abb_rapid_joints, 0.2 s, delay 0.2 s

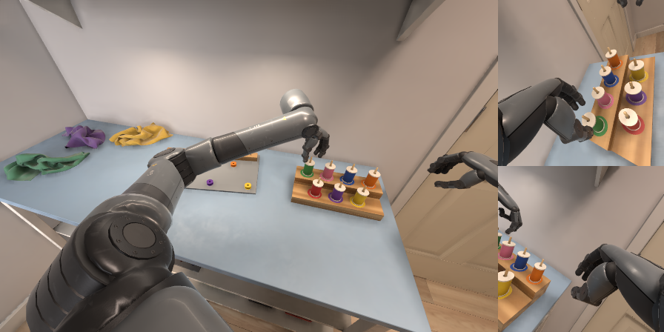R joints 52 35 -28 78 74 -47 -8, 758 -81 179, 23 44 -87, 71 53 46, 23, tips 17 27 123, 25 66 125, 6 66 125, -14 67 121. L joints 44 56 -31 100 57 -72 23, 667 245 142, 0 1 -100, -96 29 0, 45, tips 17 -16 124, 26 -77 125, 6 -78 124, -13 -40 67. Torso joints 584. Base. Head 41 40. Camera 115 56 548, 58 50 -64, 66 -75 0
T_ROB_R: MoveAbsJ [52.2,35.3,-27.6,78.0,73.9,-47.4,-8.0], vmax, fine, tool0;
T_ROB_R: g_MoveTo 22.5;
T_ROB_R: Set_thumb [16.9,27.0,123.3];
T_ROB_R: Set_index [25.3,66.2,124.6];
T_ROB_R: Set_middle [5.6,65.8,124.7];
T_ROB_R: Set_ring [-14.4,67.0,121.2];
T_ROB_L: MoveAbsJ [43.7,56.5,-31.4,99.9,57.0,-71.9,22.8], vmax, fine, tool0;
T_ROB_L: g_MoveTo 44.7;
T_ROB_L: Set_thumb [16.8,-16.0,123.8];
T_ROB_L: Set_index [26.3,-76.9,124.6];
T_ROB_L: Set_middle [5.6,-77.6,124.4];
T_ROB_L: Set_ring [-13.1,-40.4,66.7];
Set_torso [583.7];
Set_base [0.0,0.0,0.0];
Set_head [41.0,39.9];

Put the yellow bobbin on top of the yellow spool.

T_ROB_R: MoveAbsJ [52.2,35.3,-27.7,78.1,73.7,-47.4,-7.8], vmax, fine, tool0;
T_ROB_R: g_MoveTo 22.7;
T_ROB_R: Set_thumb [17.0,26.9,123.3];
T_ROB_R: Set_index [25.3,65.9,124.7];
T_ROB_R: Set_middle [5.6,66.0,124.7];
T_ROB_R: Set_ring [-14.9,66.8,121.2];
T_ROB_L: MoveAbsJ [39.0,65.0,-22.1,109.7,64.5,-76.9,22.8], vmax, fine, tool0;
T_ROB_L: g_MoveTo 33.8;
T_ROB_L: Set_thumb [16.9,-23.9,122.8];
T_ROB_L: Set_index [26.3,-71.9,124.6];
T_ROB_L: Set_middle [5.6,-73.6,124.4];
T_ROB_L: Set_ring [-13.1,-40.4,64.8];
Set_head [40.9,39.9];
